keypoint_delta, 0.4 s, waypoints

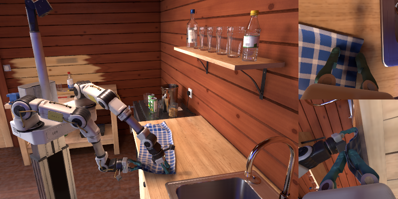R -77 726 1024, 100 0 -8, 0 100 -1, 2. L 78 749 1023, 47 88 -6, -14 0 -99, 35. Camera 1678, -1 32 95, 100 3 0

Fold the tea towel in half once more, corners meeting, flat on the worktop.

R501500499499505501499496501 L501503505504501536494501466
